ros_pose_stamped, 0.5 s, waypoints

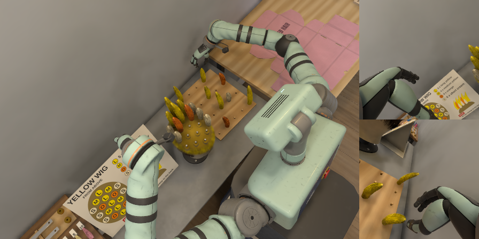R 618 -278 145, -1 0 -100, 55 84 -1, 27, tips 12 20 104, 20 60 105, 5 59 105. L 419 274 540, 0 0 -100, -100 0 0, 81, tips 13 10 103, 18 -89 104, 3 -90 105. Base. Camera 93 340 1302, 34 -26 -91, -78 -61 -12
right_pose: {position: {x: 0.6184, y: -0.2785, z: 0.1452}, orientation: {x: -0.287, y: -0.958, z: 0.002, w: 0.002}}
right_gripper: {position: 0.0273}
right_thumb: {thumb_x: 0.0125, thumb_y: 0.0195, thumb_z: 0.1042}
right_index: {index_x: 0.0199, index_y: 0.0595, index_z: 0.1050}
right_middle: {middle_x: 0.0052, middle_y: 0.0594, middle_z: 0.1050}
left_pose: {position: {x: 0.4190, y: 0.2744, z: 0.5403}, orientation: {x: 0.707, y: -0.707, z: 0.000, w: 0.000}}
left_gripper: {position: 0.0806}
left_thumb: {thumb_x: 0.0127, thumb_y: 0.0103, thumb_z: 0.1033}
left_index: {index_x: 0.0178, index_y: -0.0890, index_z: 0.1043}
left_middle: {middle_x: 0.0034, middle_y: -0.0895, middle_z: 0.1052}
base: {forward: 0.0000, left: 0.0000, turn_left: 0.000}

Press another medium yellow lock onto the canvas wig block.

right_pose: {position: {x: 0.6115, y: -0.2749, z: 0.0859}, orientation: {x: -0.283, y: -0.959, z: -0.001, w: 0.003}}
right_gripper: {position: 0.0207}
right_thumb: {thumb_x: 0.0130, thumb_y: 0.0261, thumb_z: 0.1032}
right_index: {index_x: 0.0199, index_y: 0.0568, index_z: 0.1045}
right_middle: {middle_x: 0.0052, middle_y: 0.0567, middle_z: 0.1045}
left_pose: {position: {x: 0.4191, y: 0.2749, z: 0.5401}, orientation: {x: 0.707, y: -0.707, z: 0.000, w: 0.001}}
